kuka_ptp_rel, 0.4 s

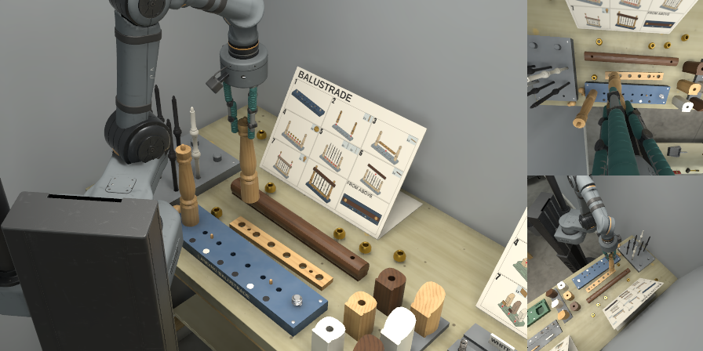R joints 1 46 1 119 -15 68 -73, 410 -192 1177, 5 1 -100, 10 -99 -1, 34. Torso joints 898. Base. Camera -885 -385 2083, 78 9 -63, 11 -99 -1

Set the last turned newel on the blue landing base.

PTP_REL {A1 12.78, A2 3.48, A3 -5.50, A4 7.48, A5 0.00, A6 -1.33, A7 -25.38}
GRIP(28.9)
